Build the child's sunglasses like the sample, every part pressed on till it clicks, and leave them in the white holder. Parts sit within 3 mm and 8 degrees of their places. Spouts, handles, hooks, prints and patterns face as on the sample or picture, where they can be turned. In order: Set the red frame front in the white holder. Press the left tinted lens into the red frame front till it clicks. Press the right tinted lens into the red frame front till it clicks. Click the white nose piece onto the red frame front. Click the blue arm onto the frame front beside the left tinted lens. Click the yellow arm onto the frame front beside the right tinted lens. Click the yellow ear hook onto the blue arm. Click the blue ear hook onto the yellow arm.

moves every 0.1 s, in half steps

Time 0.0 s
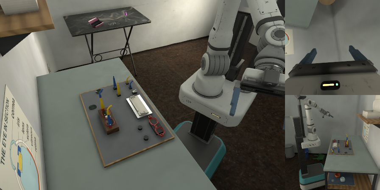C542 R572591326466552422590494457110e590526458

hold
B496500500
B486500500
B475500500
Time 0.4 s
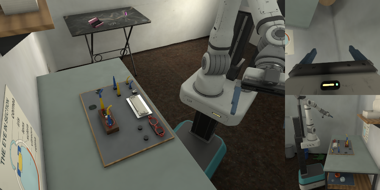C542 R575591328466552422590494457110e592526460

B466500500
B461500500
B462500500
B469500500
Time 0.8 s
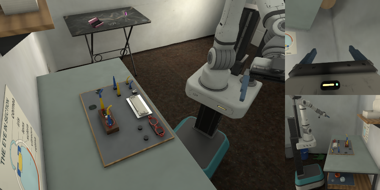C542 R585591341466552422590494457110e601526472

B480500500
hold
hold
hold
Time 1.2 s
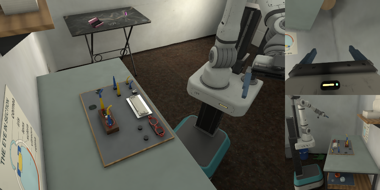C542 R587591343466552422590494457110e605526476

hold
R489498507503508499500
R476500513506518496500
R467506520509526493500
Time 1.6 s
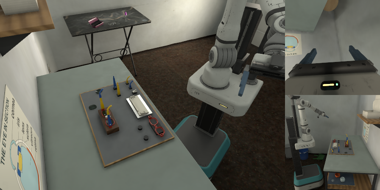C542 R584591345461555426586493449110e605526476

R464510523512532491460
R465512522512536491460
R467514520512538489460
R469514521510536489500
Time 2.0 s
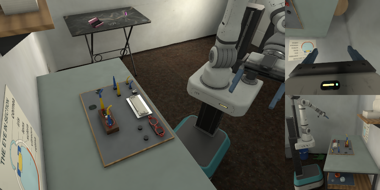C542 R577594349448564443569493428096e605526472

R471514522510536489460
R472514520508536488460
R475512517508536488460
R476512519507536486460
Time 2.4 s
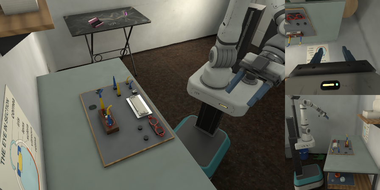C542 R571596354441572462547493412060e605525465

R479512518507536486464
R479514518505536487500
R479514516505536487500
R481512517503536484500
